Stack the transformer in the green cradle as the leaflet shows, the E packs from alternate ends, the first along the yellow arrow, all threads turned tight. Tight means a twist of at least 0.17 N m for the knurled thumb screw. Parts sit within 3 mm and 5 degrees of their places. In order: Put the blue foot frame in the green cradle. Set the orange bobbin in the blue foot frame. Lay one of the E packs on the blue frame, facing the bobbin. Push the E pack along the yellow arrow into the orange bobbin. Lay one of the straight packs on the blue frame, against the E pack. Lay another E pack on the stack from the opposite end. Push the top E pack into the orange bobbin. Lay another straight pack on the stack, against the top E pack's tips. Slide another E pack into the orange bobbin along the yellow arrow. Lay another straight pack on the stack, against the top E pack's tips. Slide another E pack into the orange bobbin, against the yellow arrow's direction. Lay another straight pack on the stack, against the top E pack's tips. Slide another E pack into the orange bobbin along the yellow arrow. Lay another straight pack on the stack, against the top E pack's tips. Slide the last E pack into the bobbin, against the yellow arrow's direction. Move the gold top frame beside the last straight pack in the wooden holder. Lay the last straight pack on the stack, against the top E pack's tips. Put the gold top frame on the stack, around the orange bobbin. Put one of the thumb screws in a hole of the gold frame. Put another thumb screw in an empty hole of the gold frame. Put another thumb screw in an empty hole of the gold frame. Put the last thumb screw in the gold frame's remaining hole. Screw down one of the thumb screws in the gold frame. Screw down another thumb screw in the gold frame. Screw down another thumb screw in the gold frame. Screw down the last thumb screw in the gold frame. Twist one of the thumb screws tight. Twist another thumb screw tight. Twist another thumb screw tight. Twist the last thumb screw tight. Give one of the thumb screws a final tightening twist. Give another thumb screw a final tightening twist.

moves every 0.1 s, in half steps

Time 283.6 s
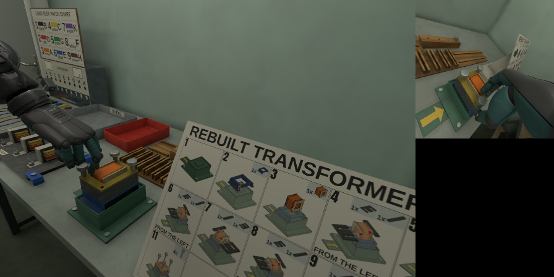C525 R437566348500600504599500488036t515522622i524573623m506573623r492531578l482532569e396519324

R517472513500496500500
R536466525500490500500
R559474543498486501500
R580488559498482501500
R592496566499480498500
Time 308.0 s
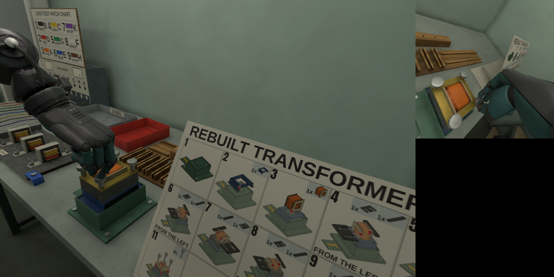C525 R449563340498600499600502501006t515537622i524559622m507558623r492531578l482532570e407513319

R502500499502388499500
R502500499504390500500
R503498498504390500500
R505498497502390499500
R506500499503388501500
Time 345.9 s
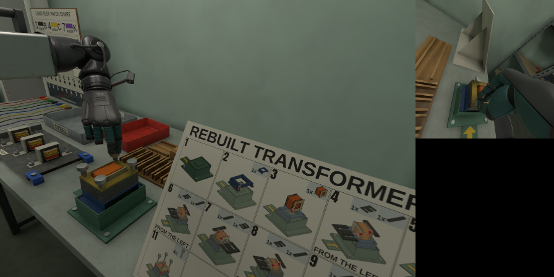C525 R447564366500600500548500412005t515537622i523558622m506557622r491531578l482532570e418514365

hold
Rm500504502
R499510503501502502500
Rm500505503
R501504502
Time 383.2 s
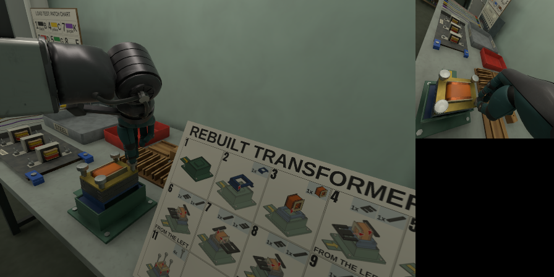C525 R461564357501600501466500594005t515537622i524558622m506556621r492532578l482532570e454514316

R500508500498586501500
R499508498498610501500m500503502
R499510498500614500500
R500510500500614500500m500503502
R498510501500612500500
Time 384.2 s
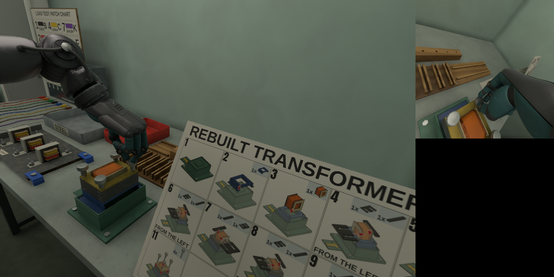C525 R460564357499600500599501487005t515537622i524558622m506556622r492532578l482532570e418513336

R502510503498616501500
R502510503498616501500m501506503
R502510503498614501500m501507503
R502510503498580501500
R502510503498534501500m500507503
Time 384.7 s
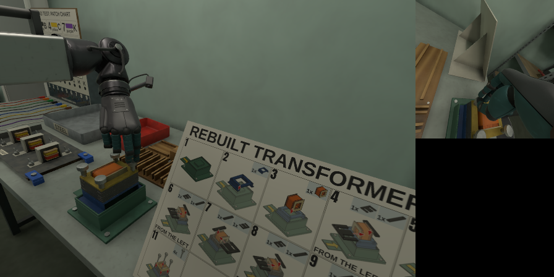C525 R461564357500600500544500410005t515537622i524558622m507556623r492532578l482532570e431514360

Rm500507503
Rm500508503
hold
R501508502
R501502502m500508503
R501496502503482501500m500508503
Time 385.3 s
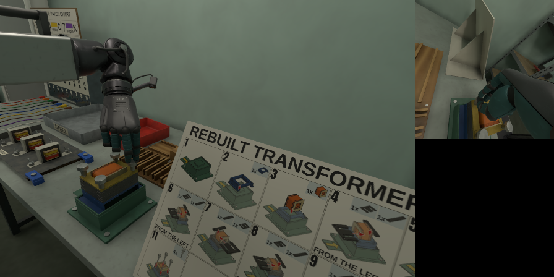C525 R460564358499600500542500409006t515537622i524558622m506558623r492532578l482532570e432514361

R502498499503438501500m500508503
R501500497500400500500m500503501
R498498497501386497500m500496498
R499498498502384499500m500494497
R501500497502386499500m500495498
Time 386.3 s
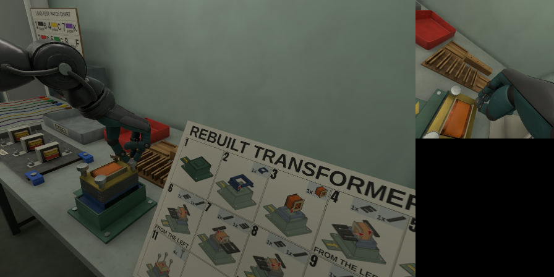C525 R460564357500600498561501579006t515537622i524558622m506558623r492532578l482532570e426513317

R506500499503388501500
R506498501503386501500
R506498501502384503500
R506500501502398503500
R504506502502442503500
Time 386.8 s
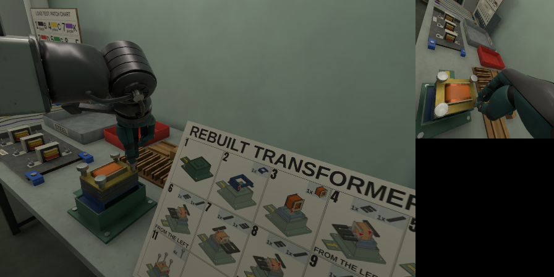C525 R461564357501600500467500595006t515537622i524558622m506558623r492532578l482532570e452513315

R501510502501496502500
R499510498498556501500
R499510498498600501500
R499510498498614501500
R499510498498614501500m500501502
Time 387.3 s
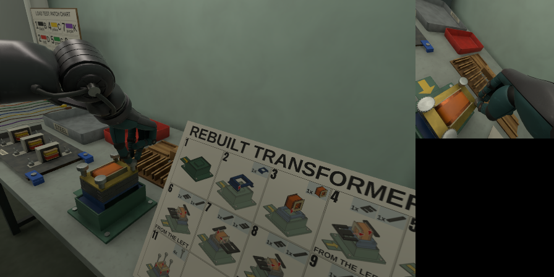C525 R461564357500600500536500593006t515537622i524558622m506558622r492532578l482532570e438514313

R500510500500612500500
R498510501500612500500
R497510502498614501500
R498512504498616501500m500501501
R500512504498616501500
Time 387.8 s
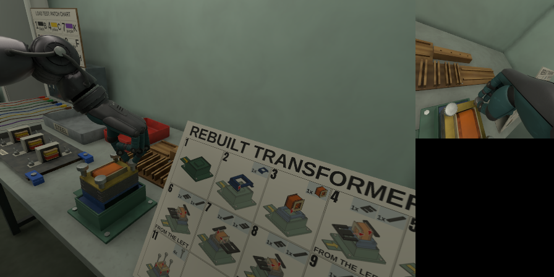C525 R460564357499600500599501512006t515537622i524558622m506558623r492532578l482532570e419513327

R502512503498616501500
R503510505498618501500
R501510506498618501500
R500510504498616501500m500503502
R502508503498604501500
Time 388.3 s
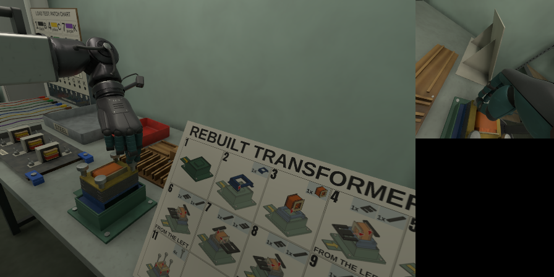C525 R461564357500600500556500417005t515537622i524558622m506557622r492532578l482532570e426514355

R503502505499562503500
R502496503501510502500m501504502
R501498502500450500500
R500500500500406500500m500501500
R499498498500388500500m500499499
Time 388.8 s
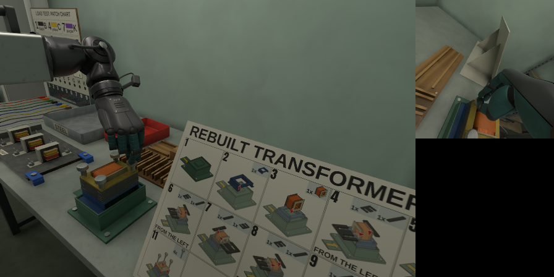C525 R460564358499600499579501439007t515537622i524558622m507560624r492532578l482532570e425513353

R499498498502384499500m499498499
R501498497502384499500
R501500497502386499500
R501500497503386501500
R502498499503384501500
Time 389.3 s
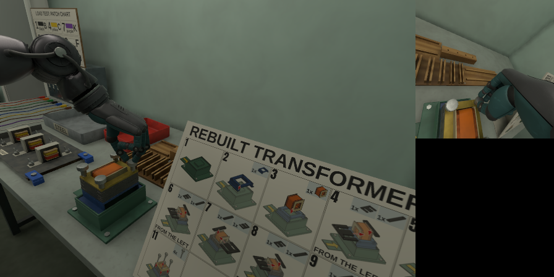C525 R460564357499600498590502543006t515537622i524558622m506558623r492532578l482532570e420513325

R504498500504386500500
R506500499504390500500
R506500499503390501500
R504498500503386501500
R504498502504384502500
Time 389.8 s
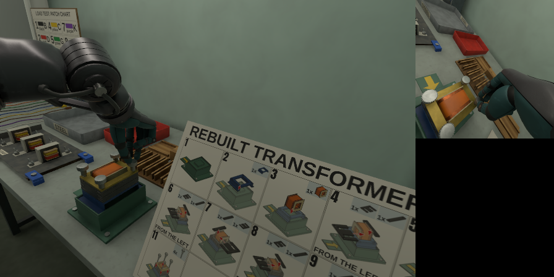C525 R461564356501600499505501600006t515537622i524558622m506558623r492532578l482532570e440513313

R504498502502392503500
R504498502501434502500
R503498501501476502500
hold
hold
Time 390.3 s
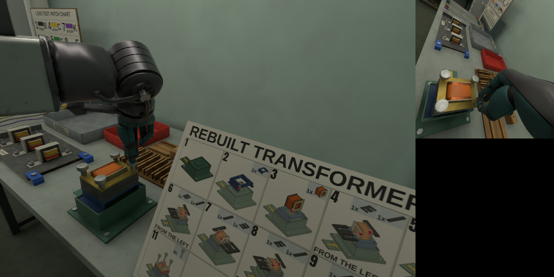C525 R461563357501600501464500593006t515537622i524558622m506558623r492532578l482532570e454513316

R503508501
R501514502498510501500
R500510500498550501500
R500510500500592500500
R499510498500612500500m501502501
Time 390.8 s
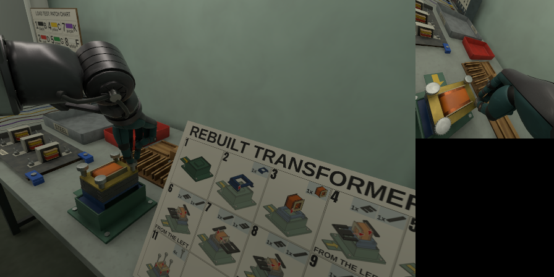C525 R461564357500600500511500599005t515537622i524558622m506557622r492532578l482532570e445514313

R499510498498616501500
R500510500498614501500
R498510501499610498500
R498510501497612499500m500501502
R499510503498614501500
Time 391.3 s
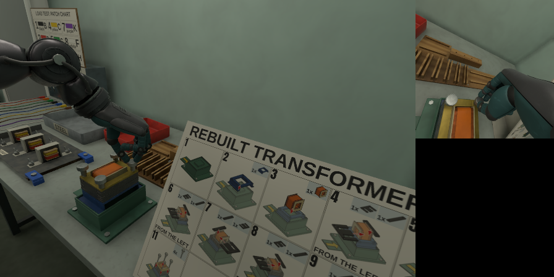C525 R461564357499600500593501537006t515537622i524558622m507558622r492532578l482532570e422514321

R500510504500616500500
R500510504498616501500
R500510504498616501500
R500510504498616501500m499502502
R500510504498616501500m499503502
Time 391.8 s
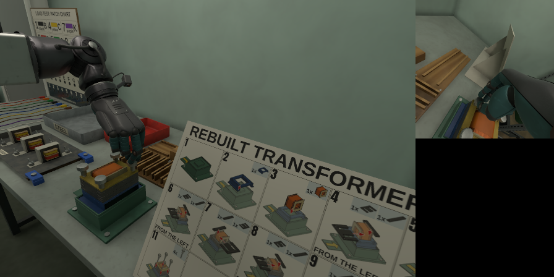C525 R461564357500600501575501434005t515537622i524558622m506557623r492532578l482532570e422514348

R502510503498612501500
R502504503499572503500
R502498503499520503500m500504502
R500498500498460501500
R500500500500412500500
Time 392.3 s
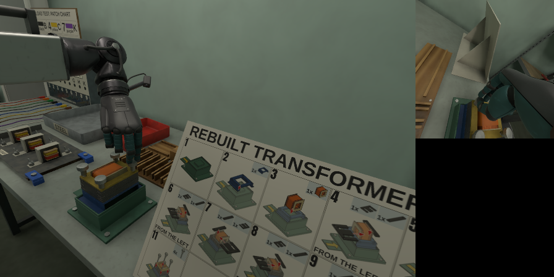C525 R461564358499600500561500421007t515537622i524558622m506560624r492532578l482532570e429513358

R499500498500390500500m501501500
R499498498500384500500m501499499
R501498497502384499500m500498499
R501500497502384499500
R501500497503384501500m500499499
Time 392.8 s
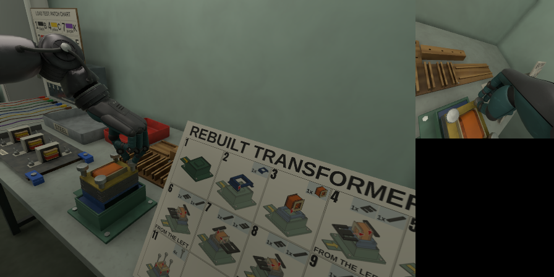C525 R460564357499600498600501507006t515537622i524558622m506558623r492532578l482532570e418513332

R501500497503386501500
R503500498504388500500
R503498498504390500500
R504498500503388501500
R504498500503386501500
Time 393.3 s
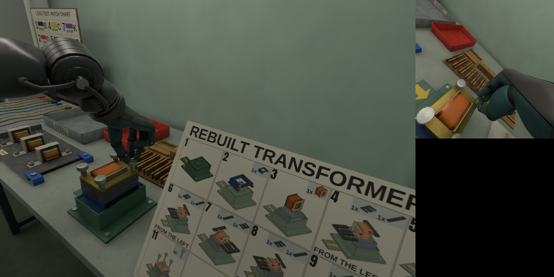C525 R460564357500600498531501595006t515537622i524558622m507558623r492532578l482532570e434513313

R506498501503384501500
R506500501503386501500
R506504501502424503500
R503510501
R500510500499534503500
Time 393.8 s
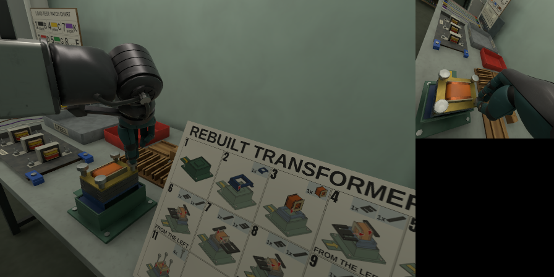C525 R461564357500600500469500595005t515537622i524558622m506557622r492532578l482532570e454514316

R499510498498586501500
R499510498498610501500
R497510499500614500500m500501502
R497510499500614500500
R498510501498612501500
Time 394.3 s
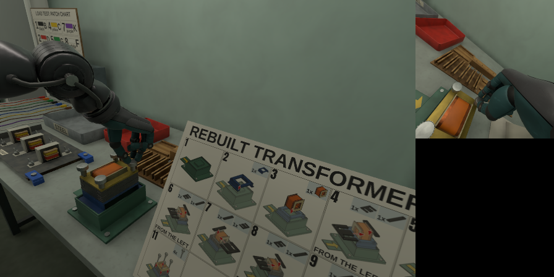C525 R461564357499600500566500575006t515537622i524558622m506558623r492532578l482532570e430514314

R498510501498612501500
R499512503498614501500
R499512503498616501500
R499510506497616499500
R500510507497616499500m500502502
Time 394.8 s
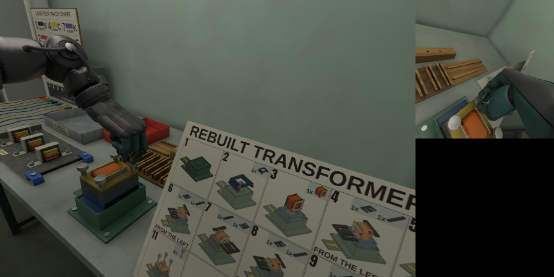C525 R461564357500600500597500477005t515537622i524558622m506557623r492532578l482532570e418514336

R501510506498618501500
R503510505499618503500m500503502
R503510505501614502500
R502510503498580501500
R502508503498534501500
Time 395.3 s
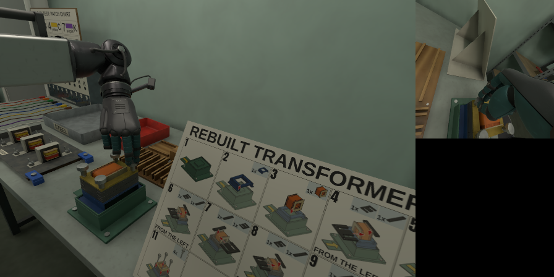C525 R461565357500600500541500409006t514538622i524558622m506559624r492532578l482532570e431514360

hold
Rm500501500
hold
R501500502t501499501
R501494502500498500500
R501494502500466500500m500500499
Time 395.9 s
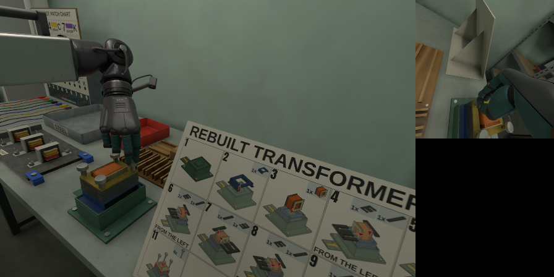C525 R461564358499600500544500410007t515537623i524559622m506560624r492532578l482532570e432514360

R500496500500420500500m500499499
R499498498502392499500t500500499m500498499
R501500497502384499500
R501500497502384499500
R499500498502384499500
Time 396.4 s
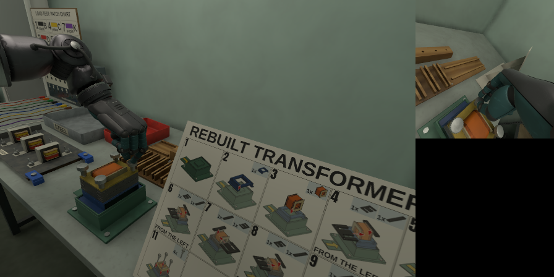C525 R460564357498600499600502492006t515537622i524559622m506558623r492532578l482532570e419513339

R501498497502384499500
R502498496502384499500
R503498498504388500500
R503500498504390500500
R504500500503388501500
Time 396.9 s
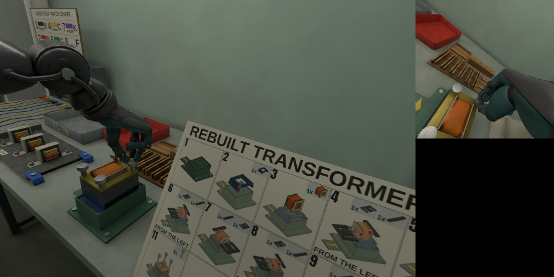C525 R460564356500600498554501584006t515537622i524559622m506558623r492532578l482532570e428513315

R504498500503386501500
R504498500503386501500
R506498501501386502500
R506502501502414503500
R504510500502462503500
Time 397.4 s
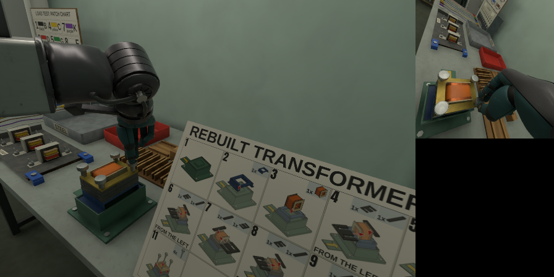C525 R461564357501600500468500595006t515537622i524559622m506558623r492532578l482532570e453513316

R502512499501522502500
R500510500498576501500
R499510498498606501500
R499510498498616501500m500502502
R499510498498616501500
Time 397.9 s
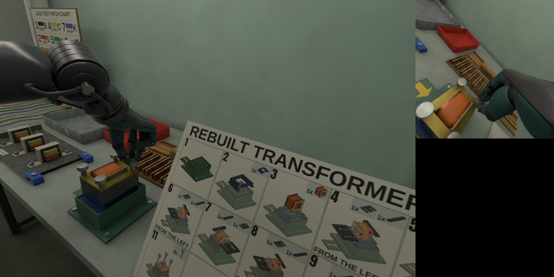C525 R461564357500600500544501590006t515537622i524559622m506558622r492532578l482532570e436514313

R498510501500612500500
R498510504500612500500
R499510503498614501500
R499512503498616501500
R500512504497616499500
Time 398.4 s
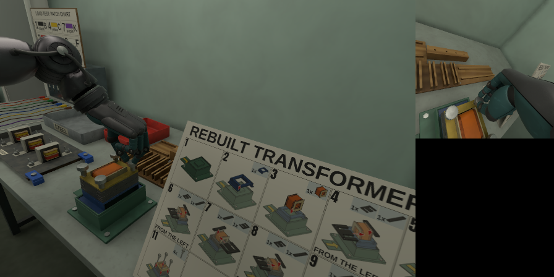C525 R460564357499600500600501503006t515537622i524559622m506557622r492532578l482532570e419514329

R500510504498616501500m500502502
R503510505500618500500
R503510505498618501500m500503502
R500510504498616501500
R502506503498590501500m500504502
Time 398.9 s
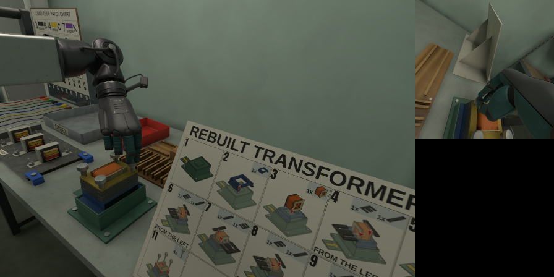C525 R460564357500600500550500413006t515537622i524559622m506557622r492532578l482532570e428514357

R502500503499542503500m501505502
R501496502501484502500
R500498500500430500500
R499500498500398500500m500502501
R501500497502386499500m499498499
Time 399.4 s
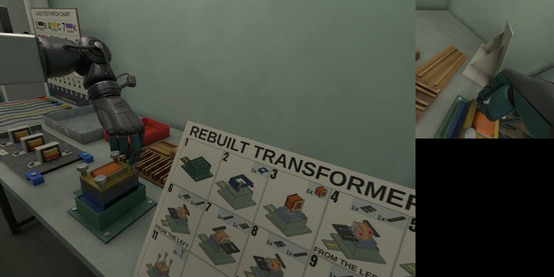C525 R460564357498600499584501446008t515537622i524559622m507561624r492532578l482532570e423513351

R502498499502384499500
R502498499502384499500
R501500497503384498500
R501500497504384500500
R502498499503386501500m500499500
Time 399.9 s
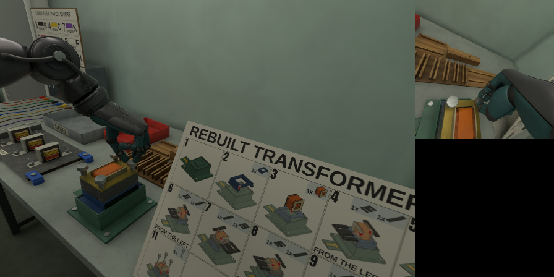C525 R460564357499600498586502551007t515537622i524559622m506558623r492532578l482532570e421513323

R504498500503390501500
R506498499504390500500
R506500499504388500500
R504500500503386501500
R506498501501384502500
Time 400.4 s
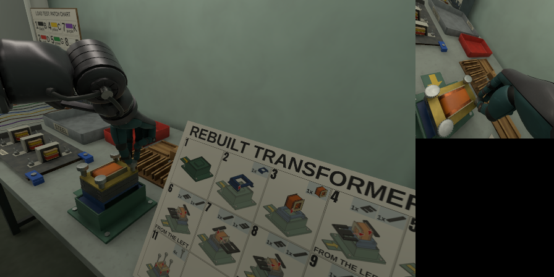C525 R461564356501600499496501600006t515537622i524559622m506558623r492532578l482532570e442513313

R506498501502406503500
R504498502502452503500
hold
hold
hold
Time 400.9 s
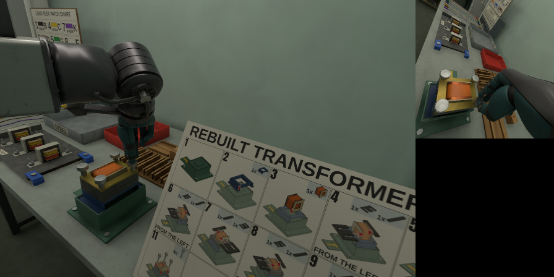C525 R461563357500600501464500593006t515537622i524559622m506558623r492532578l482532570e454513316

R501508502
R501514502500508500500
R500510500498548501500
R499510498498592501500m500502501
R499510498498612501500
